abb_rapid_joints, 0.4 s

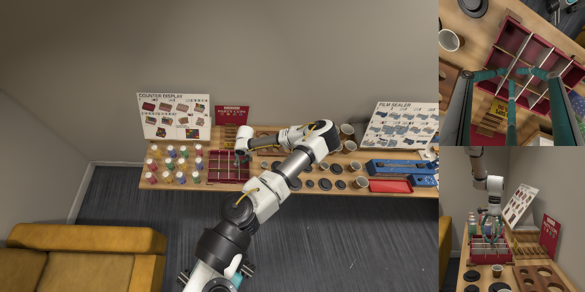R joints 70 113 -115 122 71 -49 -14, 185 -594 88, 1 2 -100, 88 48 1, 22, tips 0 -17 200, 15 9 200, -15 8 200. Torso joints 509. Base. Head -59 60. Camera 6 -71 1212, 26 -43 -86, -86 -52 0
MoveAbsJ [70.0,112.5,-114.9,122.4,71.1,-49.2,-13.8], vmax, fine, tool0;
g_MoveTo 21.9;
Set_thumb [0.0,-17.3,199.6];
Set_index [14.8,9.0,199.7];
Set_middle [-15.2,8.3,199.5];
Set_torso [509.1];
Set_base [0.0,0.0,0.0];
Set_head [-59.0,59.5];

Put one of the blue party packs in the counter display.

MoveAbsJ [73.0,115.4,-110.1,125.9,74.2,-56.7,-15.0], vmax, fine, tool0;
g_MoveTo 49.0;
Set_thumb [0.0,-33.8,199.7];
Set_index [29.5,16.7,199.8];
Set_middle [-28.9,16.7,199.5];
Set_torso [512.3];
